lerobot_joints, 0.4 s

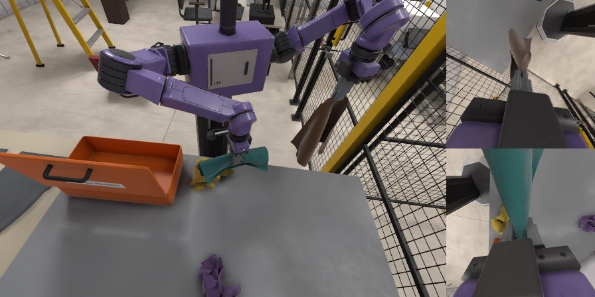R joints 119 30 60 114 -49 -81 8, 421 -76 1041, 0 0 -100, 100 -1 0, 27. L joints 154 46 50 101 -9 -117 -10, 444 233 1282, 0 0 -100, -100 1 0, 2. Torso joints 837. Base. Camera 825 -280 1657, -58 22 -78, 30 95 4
{"right_j1.pos": 118.9, "right_j2.pos": 30.1, "right_j3.pos": 60.4, "right_j4.pos": 114.3, "right_j5.pos": -48.8, "right_j6.pos": -80.7, "right_j7.pos": 7.9, "right_grip.pos": 28, "left_j1.pos": 154.3, "left_j2.pos": 45.8, "left_j3.pos": 50.0, "left_j4.pos": 101.2, "left_j5.pos": -9.2, "left_j6.pos": -116.9, "left_j7.pos": -9.8, "left_grip.pos": 3, "t1.pos": 836.9, "forward.pos": 0.0, "left.pos": 0.0, "turn_left.pos": 0.0}

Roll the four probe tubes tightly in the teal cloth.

{"right_j1.pos": 119.0, "right_j2.pos": 30.2, "right_j3.pos": 60.4, "right_j4.pos": 114.4, "right_j5.pos": -48.7, "right_j6.pos": -80.8, "right_j7.pos": 7.9, "right_grip.pos": 22, "left_j1.pos": 154.4, "left_j2.pos": 45.9, "left_j3.pos": 50.0, "left_j4.pos": 101.3, "left_j5.pos": -9.2, "left_j6.pos": -116.9, "left_j7.pos": -9.7, "left_grip.pos": 0, "t1.pos": 837.0, "forward.pos": 0.8, "left.pos": 0.0, "turn_left.pos": 3.0}
